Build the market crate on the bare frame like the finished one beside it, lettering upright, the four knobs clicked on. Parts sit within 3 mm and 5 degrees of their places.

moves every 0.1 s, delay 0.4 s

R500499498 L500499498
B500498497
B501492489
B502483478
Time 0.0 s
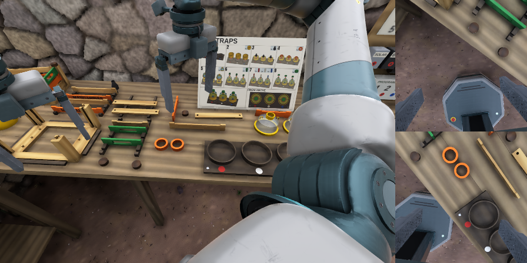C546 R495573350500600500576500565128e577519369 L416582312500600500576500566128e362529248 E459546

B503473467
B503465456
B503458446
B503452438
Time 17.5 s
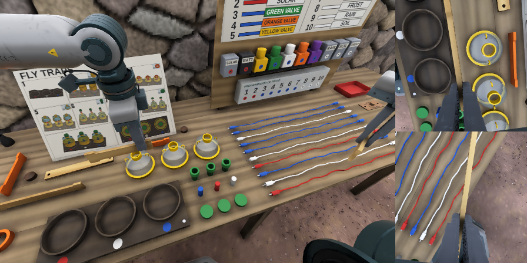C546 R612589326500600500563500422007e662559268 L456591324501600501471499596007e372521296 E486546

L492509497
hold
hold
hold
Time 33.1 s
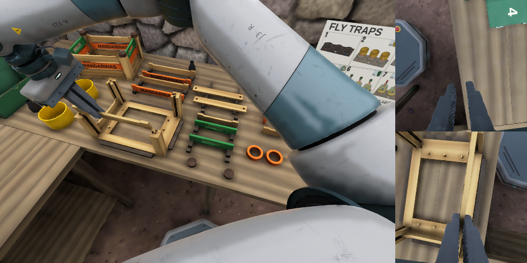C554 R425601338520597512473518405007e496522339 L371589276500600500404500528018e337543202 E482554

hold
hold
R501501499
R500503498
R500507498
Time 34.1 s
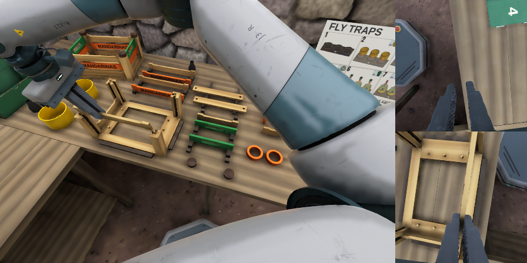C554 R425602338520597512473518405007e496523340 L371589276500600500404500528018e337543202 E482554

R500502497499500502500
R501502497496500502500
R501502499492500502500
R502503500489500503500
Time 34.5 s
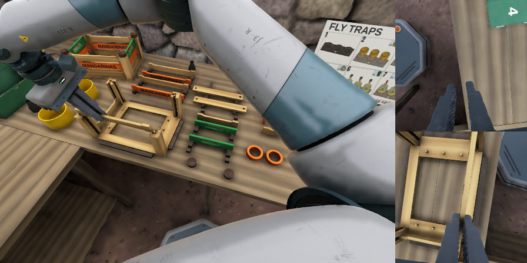C554 R425605338519597513473518406007e496524340 L371589276500600500404500528018e337543202 E482554

R503505501489500503500
R503507502490500504500
R502505501493500503500
hold
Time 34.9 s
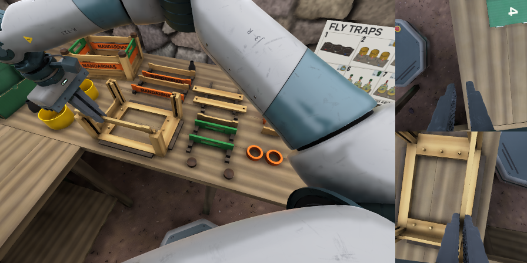C554 R425606338517598508473512405007e498526342 L371589276500600500404500528018e337543202 E482554

R501500500
hold
hold
R502507499
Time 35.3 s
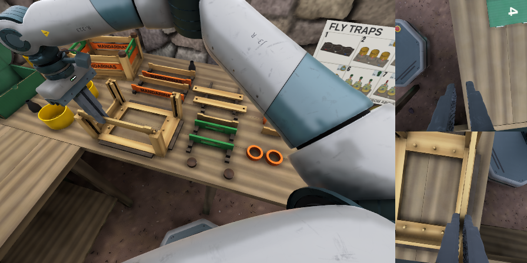C554 R425608338513599497472501404007e501530345 L371589276500600500404500528018e337543202 E482554

R502516499
R502527499
R501535499
R501540499
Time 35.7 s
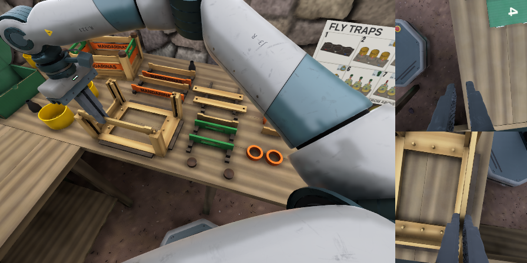C554 R425608338513599496472500404007e501530345 L371589276500600500404500528018e337543202 E482554

R501541499500500500500
R501537499
R501531499
R502523499
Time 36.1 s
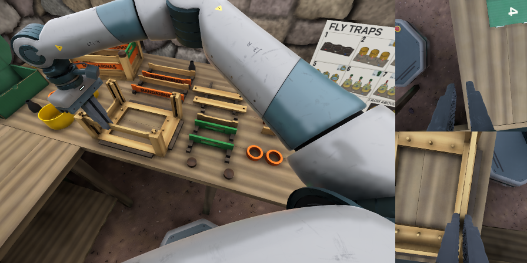C554 R425619338513599496472500404007e500537346 L371589276500600500404500528018e337543202 E482554

R502516499500500500511
hold
R501502500
hold
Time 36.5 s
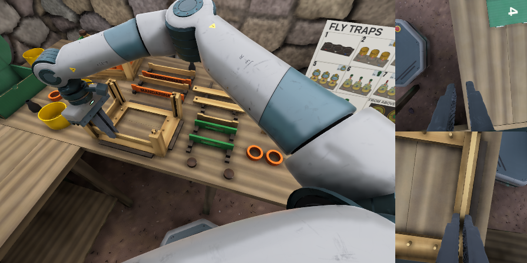C554 R425631338514599496472500404007e499544346 L371589276500600500404500528018e337543202 E482554

hold
hold
R501489499e498492498
R502477499
R505456501
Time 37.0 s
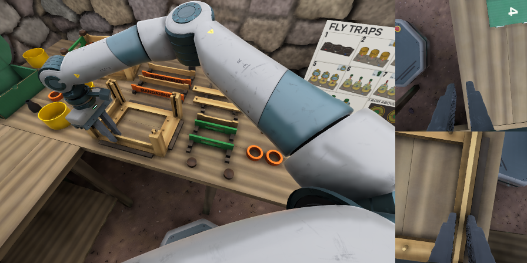C554 R425633338514599496472500404018e499546346 L371589276500600500404500528018e337543202 E482554

R510441503
R523434509500500501500
R537437516500500501532
R553450523500500501500
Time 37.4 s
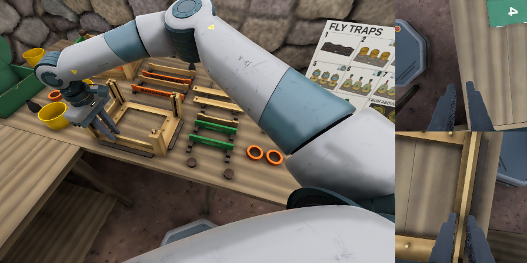C554 R425627338514599496472500404018e499541346 L372589276500600500404500528018e337543202 E482554

R563464528500500501500 L502498500
R570478531500500501500
R572487532500500501500
R574493533e572493515
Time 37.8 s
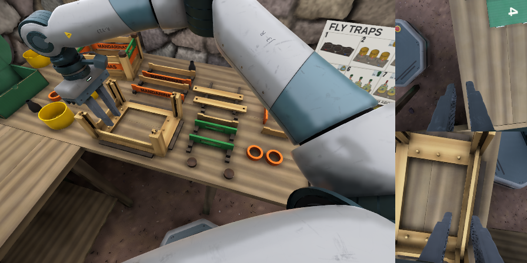C554 R435606343512599497472500404050e512527351 L372589276500600500404500528018e337543202 E482554

R574496533500500501500e572496511
R574496533
R574497532500500501500
R574496533501500501500
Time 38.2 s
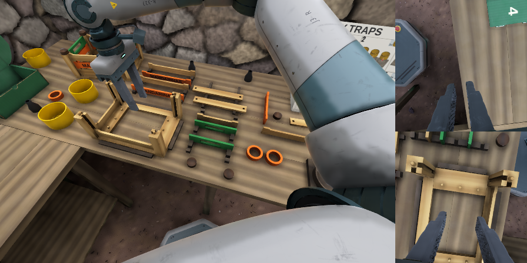C554 R459601354510599497472500404050e536523357 L371589276500600500404500528018e337543202 E482554

R574497533
R574499533501500501500
R574503533e564509490
R571514531500500501500e559514489
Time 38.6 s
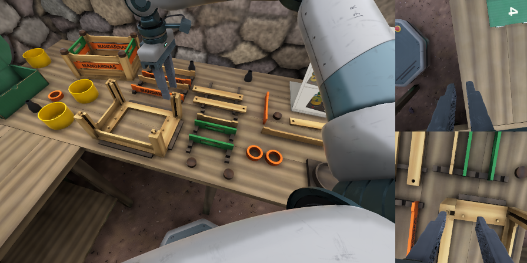C554 R483600365509600497472500404050e562523359 L371589276500600500404500528018e337543201 E482554

R566527529e552520489
R555544524e541528492
R542555519501500500500e529532495
R527557512501500501500e517529498
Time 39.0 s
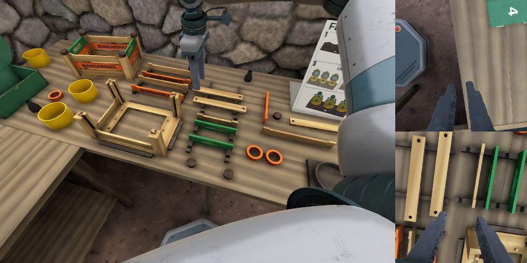C554 R507601377507600498472500404050e585526356 L371589276500600500404500528018e336543201 E482554

R515552506e507527501
R507539501
R503526499
R501514499
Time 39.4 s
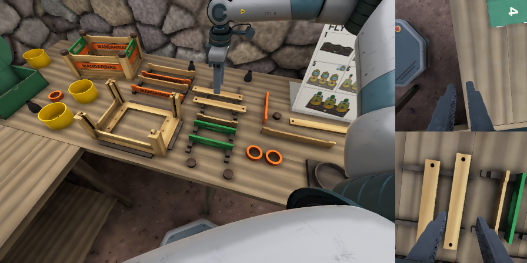C554 R523617384506600498472500404050e597536354 L371589276500600500404500528018e336543201 E482554

hold
hold
hold
hold
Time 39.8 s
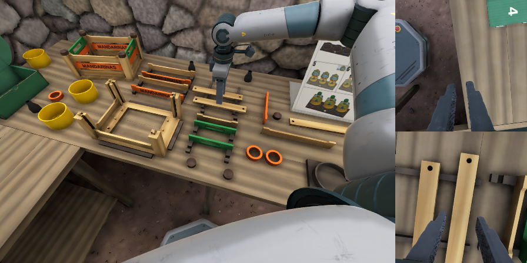C554 R525629384506600498472500404050e598542354 L371589276500600500404500528018e336543201 E482554

hold
hold
R500499500
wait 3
R500505499
R499512500
R499518500
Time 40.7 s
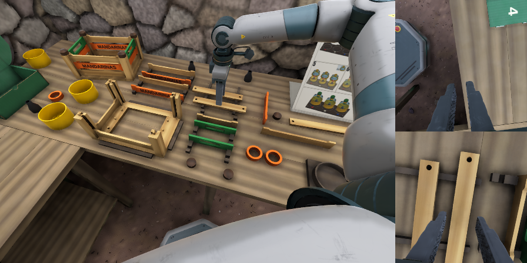C554 R524629385506600499472500404050e597542354 L371589276500600500404500528018e336543201 E482554

R500520500
R501517499
R501511499
R501506499
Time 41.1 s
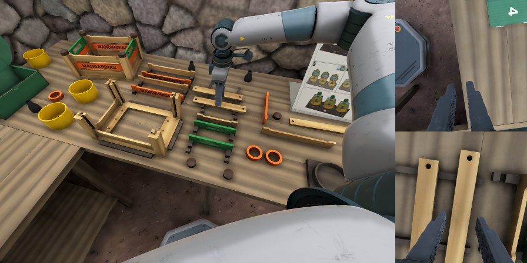C554 R524632385506600499472500404050e596544355 L371589276500600500404500528018e336543201 E482554

hold
hold
R500499499500500500460
R500499499500500500460
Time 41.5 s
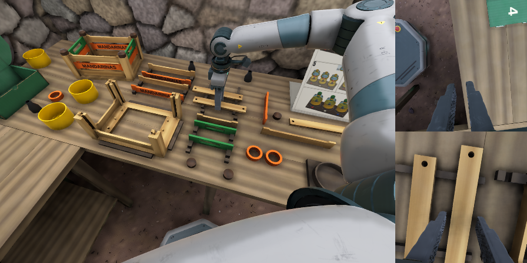C554 R524637385506600499472500404050e596546355 L371589276500600500404500528018e336543201 E482554

R501499499500500500467
hold
hold
hold
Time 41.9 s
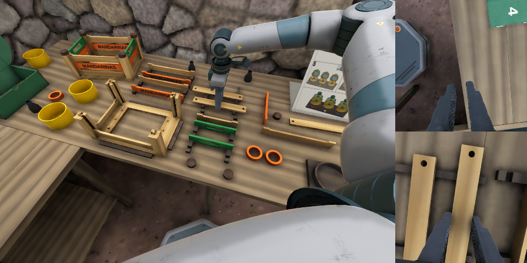C554 R524638385506600499472500404033e596547355 L371589276500600500404500528018e336543201 E482554

R500489499
R500476499
R497455498
R494439496e497469498
R483429491e489464500
R471430486e477462503
